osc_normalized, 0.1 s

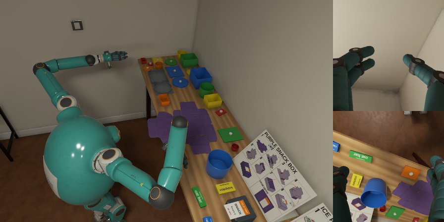R 300 -377 302, 0 0 -100, 0 100 0, 126, tips 0 -75 146, 12 74 147, -12 74 147. L 538 426 412, 94 -33 4, 33 92 -22, 46, tips 0 32 145, 12 -31 147, -12 -31 147. Base. Camera -203 -813 1241, 50 52 -69, 75 -65 5

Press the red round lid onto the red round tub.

[0.000, 0.000, 0.000, 0.000, 0.000, 0.000, -1.00, 0.000, 0.000, 0.000, 0.000, 0.000, 0.000, 0.000, 0.000, 0.000, -0.060, 0.244, -0.209, -0.094, 0.199, 0.176, 0.27, 0.000, 0.000, 0.000, 0.000, 0.000, 0.000, 0.000, 0.000, 0.000, 0.000, 0.000, 0.000]
